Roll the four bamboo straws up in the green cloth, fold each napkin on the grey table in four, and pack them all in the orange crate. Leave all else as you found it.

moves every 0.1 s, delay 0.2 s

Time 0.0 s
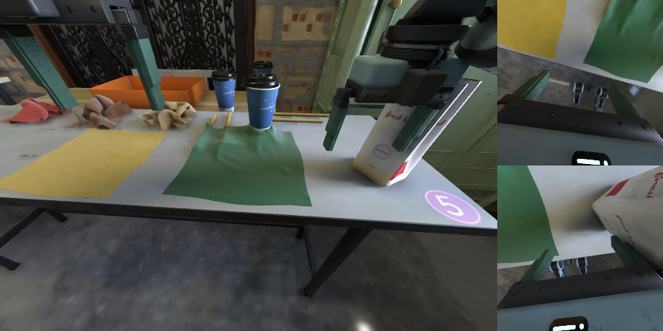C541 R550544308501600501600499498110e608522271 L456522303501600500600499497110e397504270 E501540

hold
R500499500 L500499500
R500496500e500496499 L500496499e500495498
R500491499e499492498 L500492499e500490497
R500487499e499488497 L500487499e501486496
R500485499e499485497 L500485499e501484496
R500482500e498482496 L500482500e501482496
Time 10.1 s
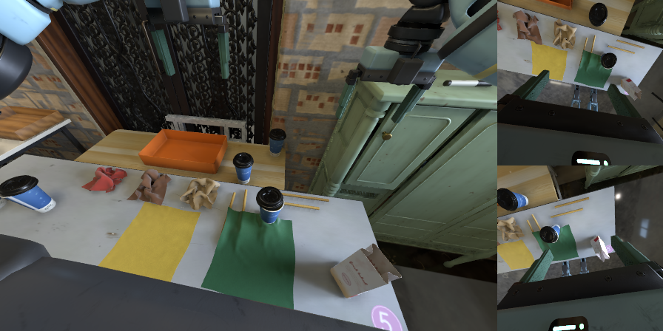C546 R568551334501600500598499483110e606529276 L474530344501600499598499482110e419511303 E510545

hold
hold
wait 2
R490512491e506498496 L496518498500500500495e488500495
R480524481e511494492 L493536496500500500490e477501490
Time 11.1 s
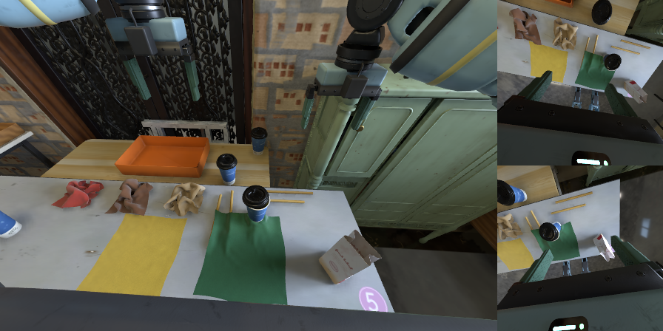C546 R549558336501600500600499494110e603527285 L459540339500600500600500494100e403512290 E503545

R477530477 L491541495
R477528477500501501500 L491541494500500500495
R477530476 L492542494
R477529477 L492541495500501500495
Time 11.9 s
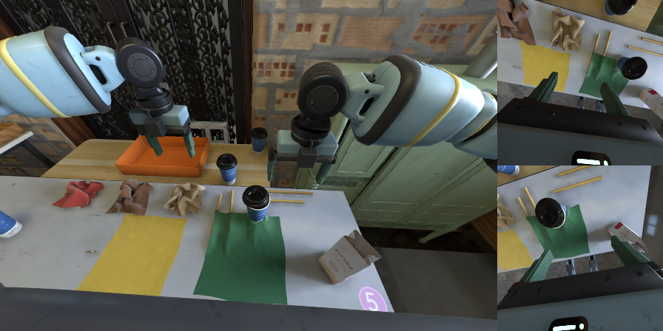C546 R528586314500600500600500494110e601537289 L451579334500600500600500494080e389529289 E503545

R481540478500500500500e486517507 L499534492
R481540478 L499534492500500500495
R481540478 L499533492
R481541477 L499534492500500500495
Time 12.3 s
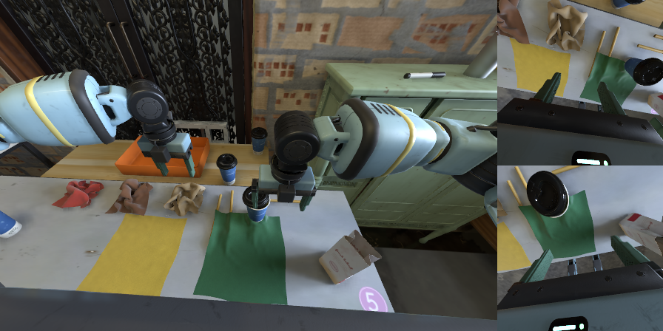C546 R519602304500600500600500494110e595544292 L450595331500600500600500494070e386535288 E503545

R481540477500500500500 L499534492
R480540478 L499534492500500500495e498512500
R481540478e477524504 L499534492e499511500
R481541477500500500500e476524502 L500534492500500499495e500514500
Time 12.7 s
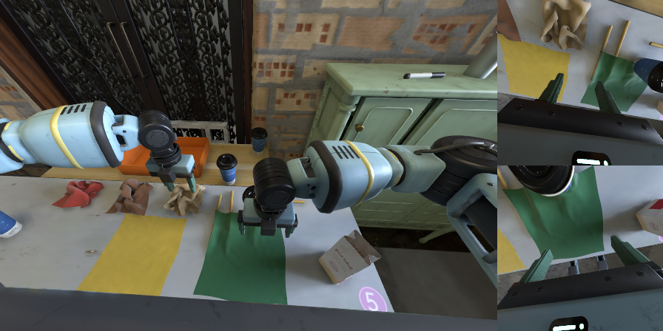C546 R511619294500600500600500494110e587555295 L449610328500600500600500494060e384542288 E503545

R481540478 L499534492
R482537479 L499532492
R489523486 L499519495
L500506499
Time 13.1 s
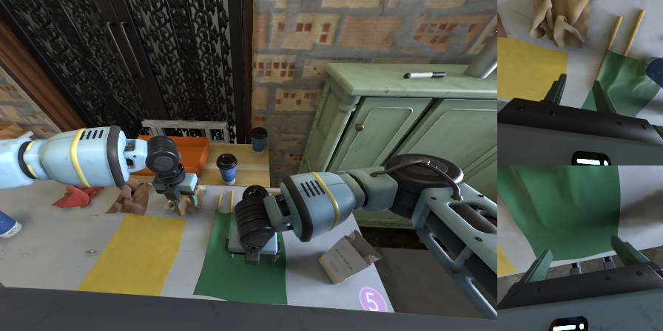C546 R502637284500600500600500494110e577566296 L449625325500600500600500494050e384548288 E503545

R500500500
hold
R500503500
R498515500
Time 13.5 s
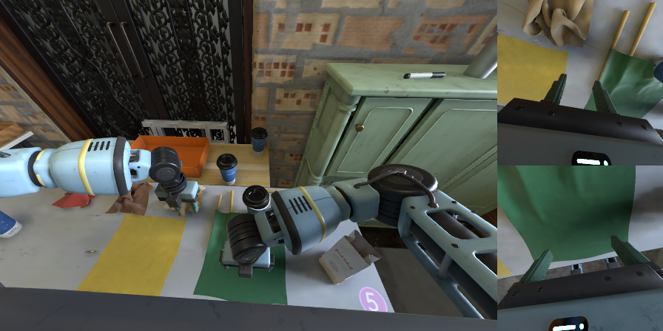C546 R499642281500600500600500494110e573570295 L448630324500600500600500494050e384551288 E503545

R496528500
R494534500e490517496
R495533501
R497523501
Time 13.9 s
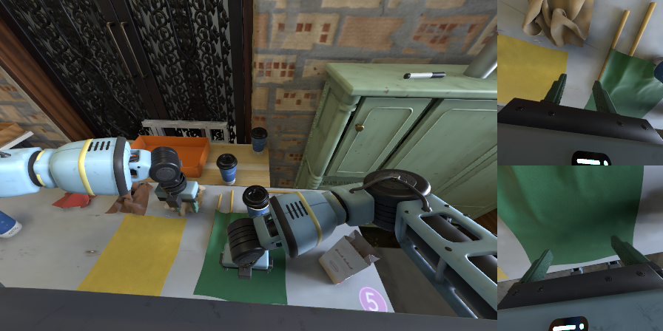C546 R499647281500600500600500494110e572574294 L449630324500600500600500494050e384551288 E503545

R499512500
R500504500
hold
R500500500
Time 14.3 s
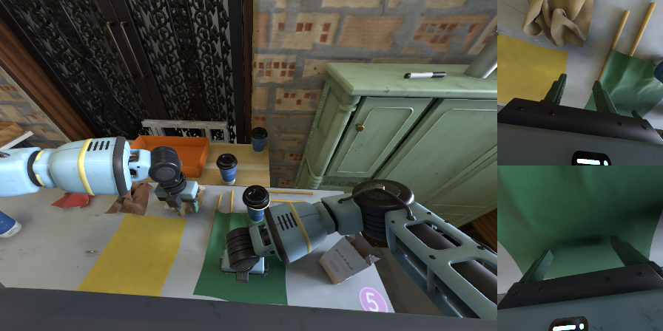C546 R497659281500600500600500494110e569579292 L449630323500600500600500494050e384550288 E503545

hold
hold
R500502500
R500504500
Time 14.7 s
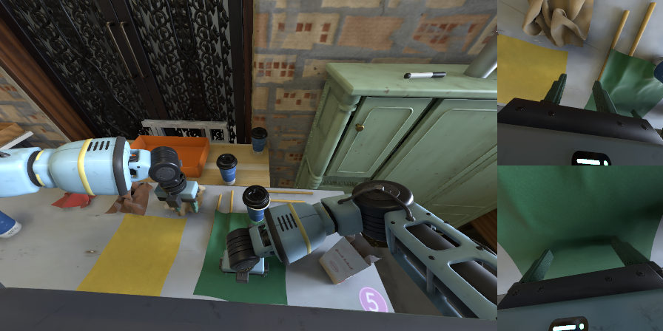C546 R497659281500600500600500494110e569579292 L448630323500600500600500494050e384551288 E503545

hold
hold
R501504500 L500500500
R501506500
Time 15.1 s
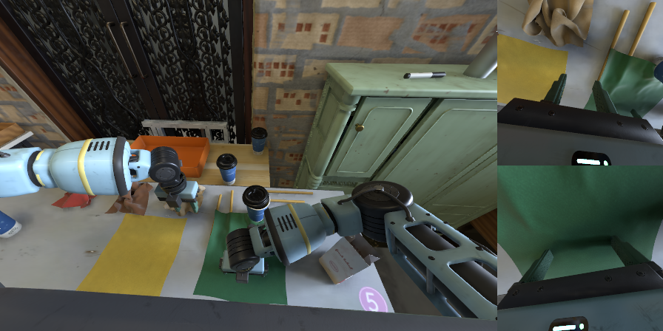C546 R497660281500600500600500494110e569580292 L448630324500600500600500494050e384551288 E503545

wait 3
R501505500
R501504499
R501504495
R501504490
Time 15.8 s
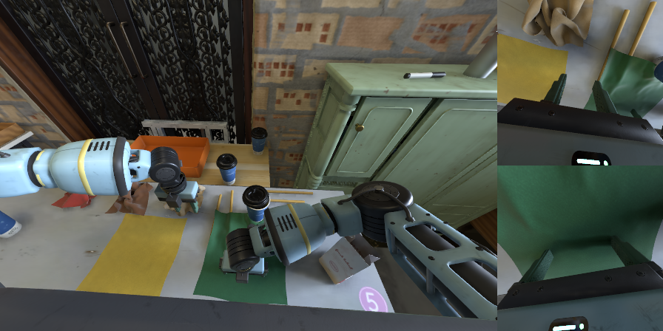C546 R497660281499600500600500494110e569580292 L449630323500600500600500494050e384551288 E503545

R501504487
R501504487
R501504486
R501504487
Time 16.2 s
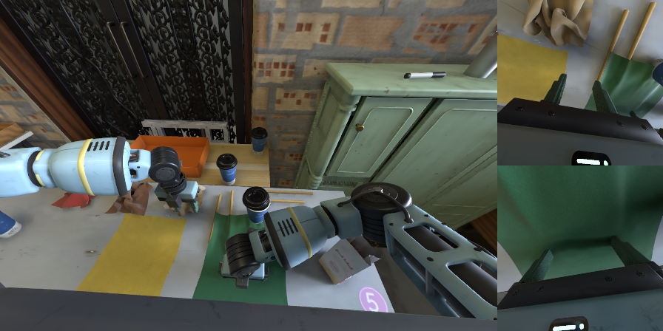C546 R497659277499600500600501494110e569581292 L449630323500600500600500494050e384551288 E503545

R501504491
hold
hold
hold
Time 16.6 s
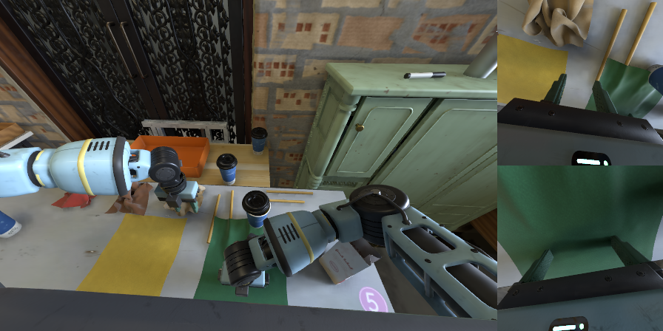C546 R497659274499600500600501494110e569582291 L449630323500600500600500494050e384551288 E503545

hold
hold
hold
hold
